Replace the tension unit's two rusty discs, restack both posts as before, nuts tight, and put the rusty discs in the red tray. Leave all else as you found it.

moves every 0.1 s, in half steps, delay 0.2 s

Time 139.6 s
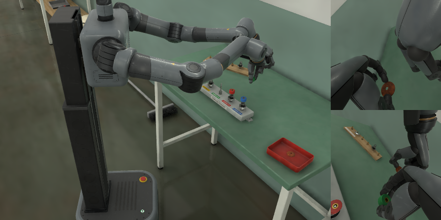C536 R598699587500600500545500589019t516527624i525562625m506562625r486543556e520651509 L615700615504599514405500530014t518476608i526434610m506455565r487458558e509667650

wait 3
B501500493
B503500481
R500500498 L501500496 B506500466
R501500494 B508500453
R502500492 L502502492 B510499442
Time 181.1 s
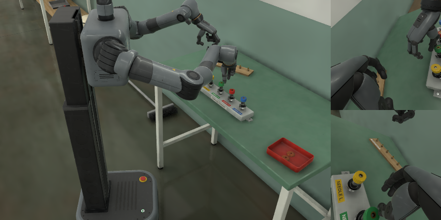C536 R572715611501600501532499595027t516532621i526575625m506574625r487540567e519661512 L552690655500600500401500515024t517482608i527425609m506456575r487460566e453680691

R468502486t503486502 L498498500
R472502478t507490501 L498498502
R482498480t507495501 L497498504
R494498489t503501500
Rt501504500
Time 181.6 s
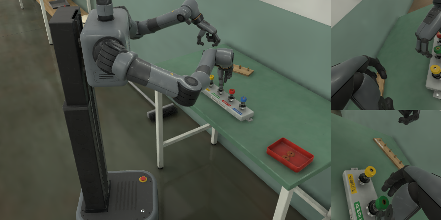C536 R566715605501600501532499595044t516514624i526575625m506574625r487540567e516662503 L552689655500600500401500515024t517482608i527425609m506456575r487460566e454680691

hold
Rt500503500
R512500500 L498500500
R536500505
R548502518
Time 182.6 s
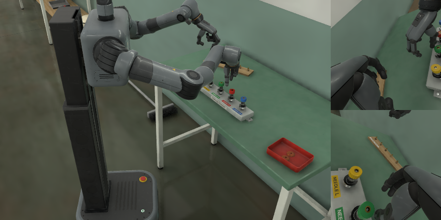C536 R574715611501600501531499595040t517518624i526575625m506574625r487540567e519661513 L552690656500600500401500515024t517482608i527425609m506456575r487460566e454680691

R475500481
R469500490t504497500
R467500500t505497500
R474500507t507500500
R482500511t508503500
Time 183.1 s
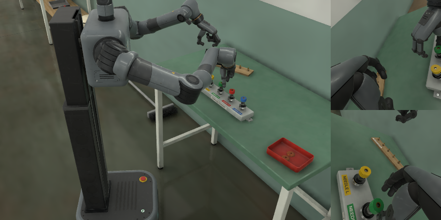C536 R570715607501600501531499595042t512516623i526575625m506574625r487540567e517662507 L552690655500600500401500515024t517482608i527425609m506456575r487460566e454680691

R487500514t507506500
R489500512t505509500
R491500513t503511500e504494503
R495498517t501512500
R499498524t499511499
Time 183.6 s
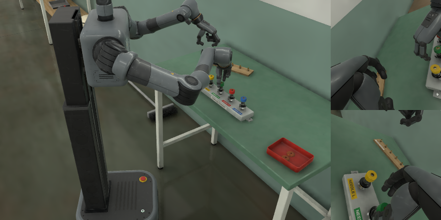C536 R566716609501600501532499595046t520512624i526575625m506574625r487540567e517663507 L552689655500600500401500515024t517482608i527425609m506456575r487460566e454680691

R507498528t498512499
R520498524t497512499
R528500512t496507499
R533500498t495502499
R528500483t496498500 L501500496
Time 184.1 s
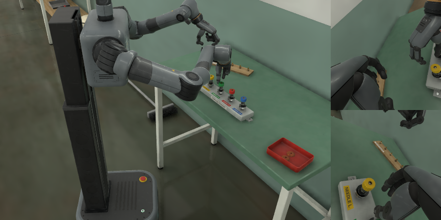C536 R568715615501600501531499595032t520526623i526575625m506574625r487540567e519661513 L552689656500600500401500515024t517482608i527425609m506456575r487460566e453680691

R518500473t496496500
R506502471t497493501
R494502470t499490501 L500498498
R480504478t500488502
R470502486t502488502
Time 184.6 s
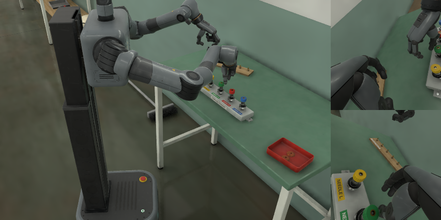C536 R572715610501600501531499595031t513528622i526575625m506574625r487540567e518661510 L552690655500600500401500515024t517482608i527425609m506456575r487460566e454680691

R466504485t504487502 L496498499
R468504477t508487502 L494498501
R507494507500500498500t506501500i500495500m500494499 L496498499
R523492517t502503500m500494500
Ri500495500m500495500
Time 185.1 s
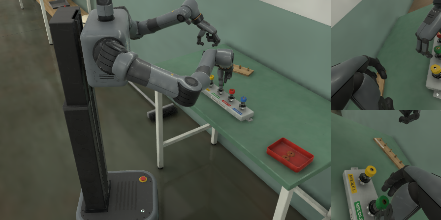C536 R568715606502600501532498595043t517514624i526574625m506573625r487540567e517662505 L552689654500600500401500515024t517482608i527425609m506456575r487460566e454680691

R502500502t500503499i500495500m500495500
Rt500502499i500495500m500495500
Ri500495500m500495500
Rt500502500i500495500m500495500
Ri500495500m500495500
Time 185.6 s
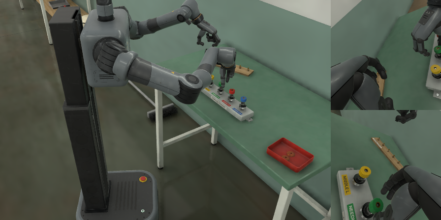C536 R570715607502600501531499595037t517512623i525566625m506565625r487540567e517662507 L552690655500600500401500515024t517482608i527425609m506456575r487460566e454680691

Ri500495500m500495500
Rt501511500i500500501m500501500
Rt501509500i501514500m500516500
Rt502510500m500516500
Rt502509499
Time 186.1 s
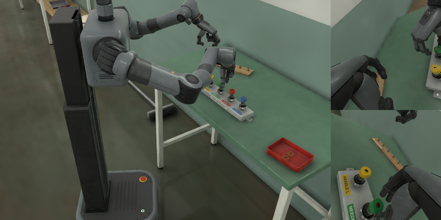C536 R570715607502600501531499595034t516514624i525565625m506564625r487540567e517662507 L552689655500600500401500515024t517482608i527425609m506456575r487460566e454680691

Rt502510499
Rt502510499
Rt502511499
hold
Rt502512499
Rt503512499 L500500502
hold
Rt503512498
R501498496t503512498
R505498485t503513498
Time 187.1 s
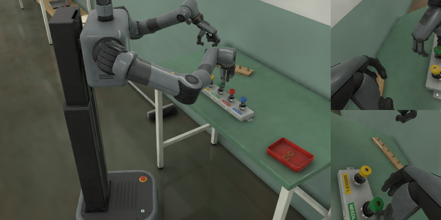C536 R570715607502600501531499595042t516517624i526575625m506575625r487540567e517662507 L552689654500600500401500515024t517482608i527425609m506456575r487460566e454680691

R505498485
Rt501507499
R500500498t500503500
Rt499500500
R500500500t499499500
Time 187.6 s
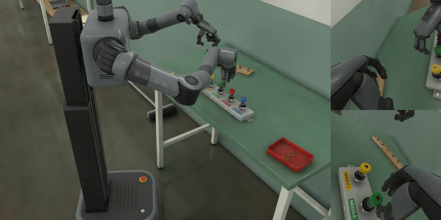C536 R571715604502600501531498595032t518526623i526575625m506575625r487540567e517662505 L552689655500600500401500515024t517482608i527425609m506456575r487460566e454680691

R505500493t499497500 L500500498
R514500482t499496501
R514500482t499494501
hold
Rt500497500
R500500502 L499500504
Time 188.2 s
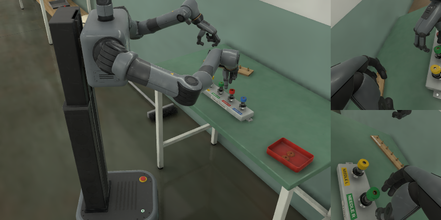C536 R573715602502600501531498595037t517521624i526575625m506575625r487540567e517661504 L552690655500600500401500515024t517482608i527425609m506456575r487460566e454680691

hold
R500488502
R498470500
R487466504
R469476510
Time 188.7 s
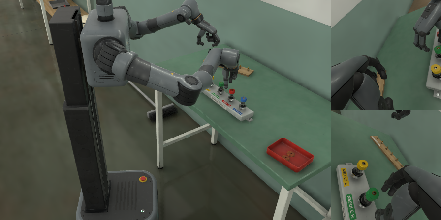C536 R573713602502600501531498595039t517519624i526575625m506575625r487540567e517661504 L552690655500600500401500515024t517482608i527425609m506456575r487460566e454680691

R465496513
R473516511
R485528505
R493530503 L500500498
R498522500
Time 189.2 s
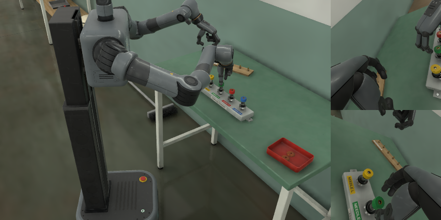C536 R566712604502600501531498595040t517519624i526575625m506575625r487540567e516661502 L552690655500600500401500515024t517482608i527425609m506456575r487460566e454680691

hold
hold
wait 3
R502498500
hold
hold
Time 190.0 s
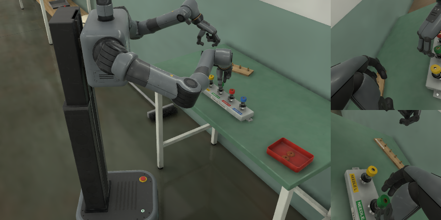C536 R566715604502600501531498595040t517519624i526575625m506575625r487540567e516663502 L552690655500600500401500515024t517482608i527425609m506456575r487460566e454680691

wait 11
R500502500
R498506500t500503500i500497500m500497500
Rt500505500i500495500m500495500
Rt500505500i500495500m500495500
Rt500504500i500495500m500494500
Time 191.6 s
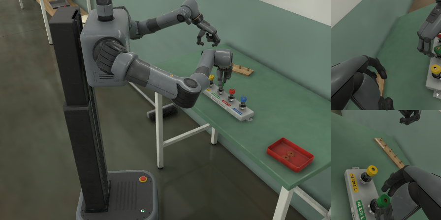C536 R566716604502600501531499595036t517520624i526573625m506573625r487540567e516663502 L552690655500600500401500515024t517482608i527425609m506456575r487460566e454680691

Rt500504500i500495500m500494500
Rt500504500i500495500m500494500
Rt500499500i499495500m500494500
R500500500i499495500m500494500
Rt500502500i500499500m500499500
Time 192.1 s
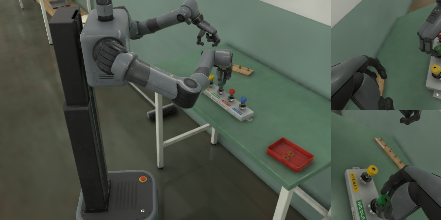C536 R566716604502600501531499595023t517526624i525565625m506564625r487540567e516663502 L552690655500600500401500515024t517482608i527425609m506456575r487460566e454680691

Rt501519495i499492497m500492496r500500499
Rt503535487i499484494m500485492r500500497
Rt506544478i498478490m500479488
R500500500500502500500t506542479r500500497
R502498500500518500500t506543479i498477490m500478488r500500497
R502498500500534500500r500500497
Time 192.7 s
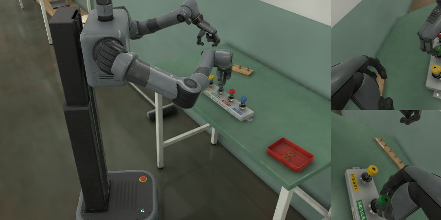C536 R566716604502600501531498595018t517528623i525562624m506561624r487540564e516663502 L552690655500600500401500515024t517482608i527425609m506456575r487460566e454680691

R502498500502540500500r500500497
R502498498502540500500
R502498498500542500500t510543479i498479491r500501497
R502498498500542498500e495516507
R502498498502542498500
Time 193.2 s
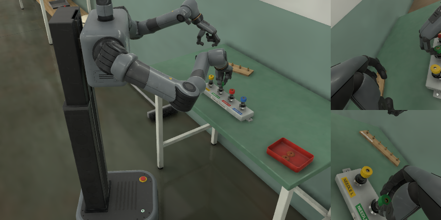C536 R566716605501600501556498583017t513528623i525561624m506562624r487540560e514667502 L552690655500600500401500515024t517482608i527425609m506456575r487460566e454680691

R502498498502542500500t511543478r500501499
R502498498500542500500
R502498498500542500500
R502498498502542500500
R502498498502540500500
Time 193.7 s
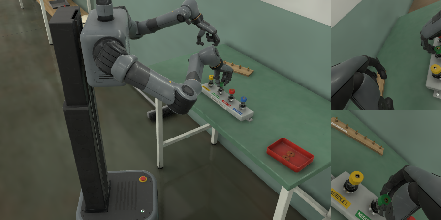C536 R566716605502600501585498553017t514528623i525561624m506562624r487542557e512673506 L552690655500600500401500515024t517482608i527425609m506456575r487460566e454680691

R500498498500530500500
R500498498500520500500
R500500498500498500500
Rt513543478r500501499
hold
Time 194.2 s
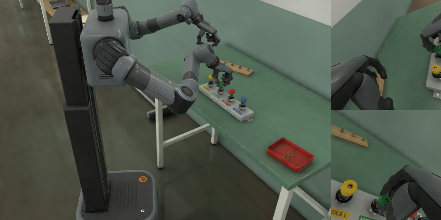C536 R566716605502600501596498529017t513528623i525561624m506562624r487542557e511676511 L552690655500600500401500515024t517482608i527425609m506456575r487460566e454680691

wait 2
Rt511538483i498481493m500481491
Rt505517496i499492498m500492497
Rt500499500i500500499m500499500
Rt500499500i500501500m500501500
Rt500499500i500502500m500501500
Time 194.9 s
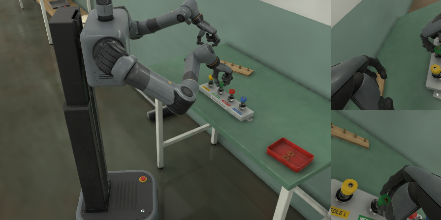C536 R566716605502600501594498533019t514527623i525562625m506562625r486543556e511675510 L552690655500600500401500515024t517482608i527425609m506456575r487460566e454680691

Rt500499499i500502500m500502499
Rt501497499i500504499m500504499r500500501
Rt502493500i501511500m500509500r500499505
Ri501512500m500510500
Rt502496500i501506500r500499505
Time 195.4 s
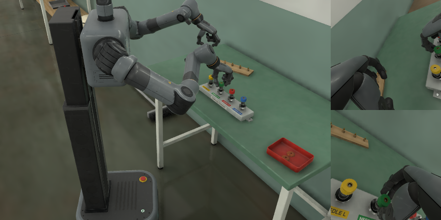C536 R566716604502600501595498532027t514523623i525566624m506566624r486543557e511675510 L552690655500600500401500515024t517482608i527425609m506456575r487460566e454680691

Rt501499500i500501500r500499505
Rr500499504
R500498502r500499503
R500486502r500499502
R498468500
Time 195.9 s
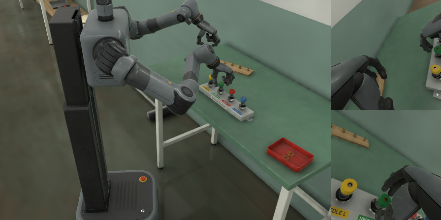C536 R566716604502600501595498532040t516518623i526575624m506575624r487541565e511675510 L552690655500600500401500515024t517482608i527425609m506456575r487460566e454680691

R497446493
R493428484t501498500i500502500m500502500
R486416469t501492500i501508500m500508500e510470471
R481416451i501508500m500508500
R481432449
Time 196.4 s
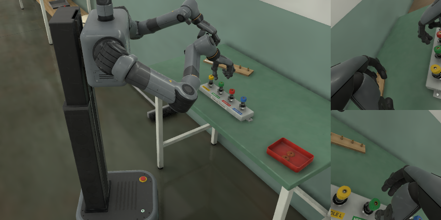C536 R565703603502600502595498532043t517517623i526576624m506576624r487540567e513672509 L552690655500600500401500515024t517482608i527425609m506456575r487460566e454680691

R483456460
R491478476
R498492491
hold
hold
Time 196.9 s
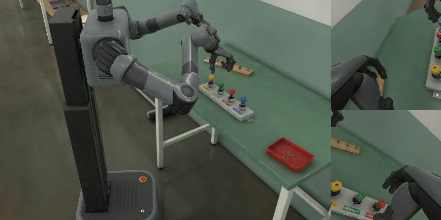C536 R561690593502600502595498532056t517510623i527583624m506583624r487540567e513668500 L552689655500600500401500515024t517482608i527425609m506456575r487460566e454680691

hold
hold
hold
hold
hold
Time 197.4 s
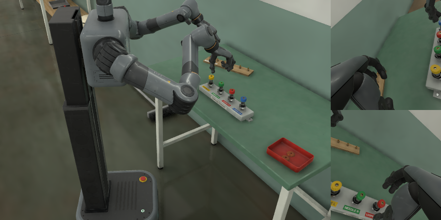C536 R561690593502600501595498532056t517510623i527583624m506583624r487540567e513668500 L552690655500600500401500515024t517482608i527425609m506456575r487460566e454680691

hold
hold
hold
hold
hold
